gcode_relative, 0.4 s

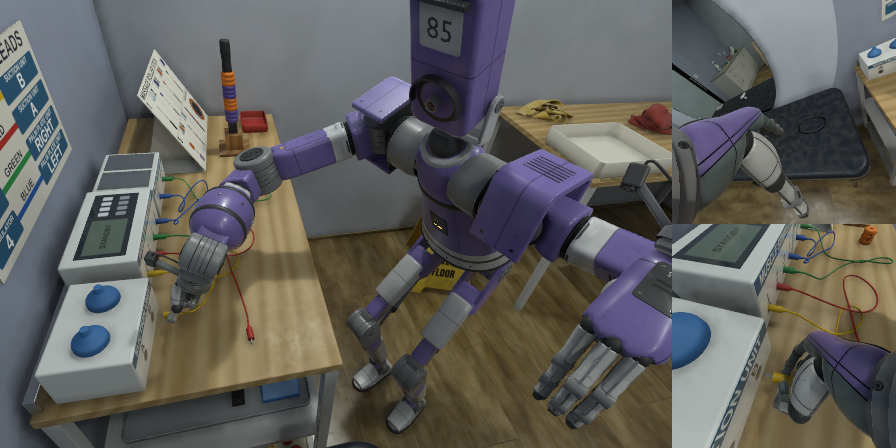R 643 -189 806, 54 14 -83, -45 -79 -43, 2, tips 18 34 106, 20 57 108, 7 45 62, -10 43 55. L 372 390 1165, 0 0 -100, -100 0 0, 96, tips 15 12 123, 21 -106 124, 4 -106 125, -13 -107 122. Base. Camera 728 386 1517, -52 -57 -64, -78 62 8

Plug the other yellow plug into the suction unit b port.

T1 G91 G1 X6.8 Y-3.6 Z-0.3 A-0.2 B-0.1 C-0.2 S0.0
